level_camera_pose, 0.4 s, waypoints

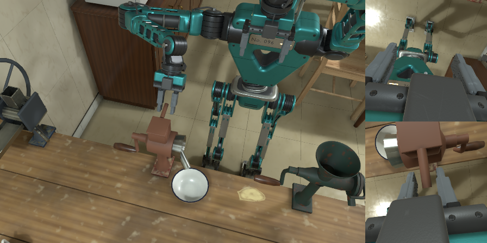R -48 736 613, -14 86 -49, -97 -1 25, 34. L 219 499 613, 0 100 0, -97 0 25, 94. Camera 1004, 1 80 60, 100 -1 0
R488684403486586451403499525034 L555625403500600500403500525094

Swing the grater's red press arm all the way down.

R489678407486586451403499525047
